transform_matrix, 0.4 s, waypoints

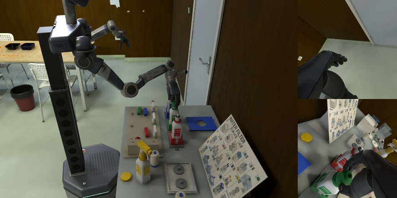R 588 -305 202, 0 0 -100, -5 -100 0, 32, tips 15 22 124, 24 69 125, 7 70 126, -10 42 61, -21 40 55. L 412 500 313, 0 0 -100, -79 -62 0, 96, tips 15 12 123, 21 -106 124, 4 -106 125, -13 -107 122, -28 -104 102. Base. Camera 104 -1419 986, 23 82 -53, 96 -27 0
right matrix: 0.999 -0.049 0.004 0.588 -0.049 -0.999 -0.001 -0.305 0.004 0.001 -1.000 0.202; gripper: 0.032; thumb: 0.015 0.022 0.124; index: 0.024 0.069 0.125; middle: 0.007 0.070 0.126; ring: -0.010 0.042 0.061; little: -0.021 0.040 0.055
left matrix: 0.618 -0.786 -0.002 0.412 -0.786 -0.618 0.000 0.500 -0.001 0.001 -1.000 0.313; gripper: 0.096; thumb: 0.015 0.012 0.123; index: 0.021 -0.106 0.124; middle: 0.004 -0.106 0.125; ring: -0.013 -0.107 0.122; little: -0.028 -0.104 0.102
base: 0.000 0.000 0.000

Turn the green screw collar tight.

right matrix: 0.930 0.367 0.002 0.589 0.367 -0.930 -0.002 -0.304 0.001 0.002 -1.000 0.204; gripper: 0.042; thumb: 0.015 0.018 0.124; index: 0.024 0.075 0.125; middle: 0.007 0.074 0.126; ring: -0.010 0.042 0.060; little: -0.021 0.039 0.056
left matrix: 0.618 -0.786 -0.001 0.412 -0.786 -0.618 0.001 0.500 -0.001 0.000 -1.000 0.313
